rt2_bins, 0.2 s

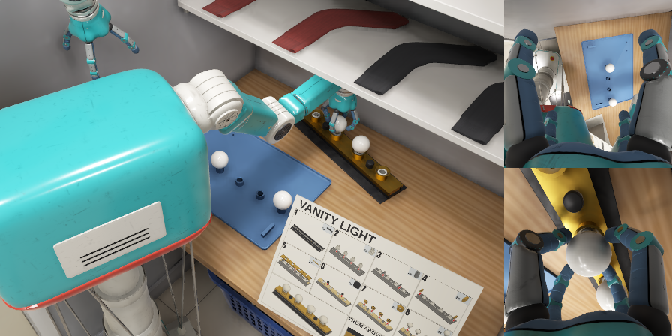R 168 -772 91, -1 -1 -100, -89 -45 1, 53, tips 0 -33 123, 34 0 123, 0 33 123, -34 0 123. L 272 -140 510, 32 -19 -93, 78 -50 37, 126, tips 0 73 123, 73 0 123, 0 -73 123, -73 0 123. Base. Camera -698 70 1157, 58 -36 -73, -51 -86 2

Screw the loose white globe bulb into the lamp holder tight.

0 128 128 128 128 128 210 147 128 128 128 129 128 128 128 128 128 128 128 128 128 128 128 128 128 128 0 128 128 128 128 128 128 128 128 128 128 128 128 128 128 128
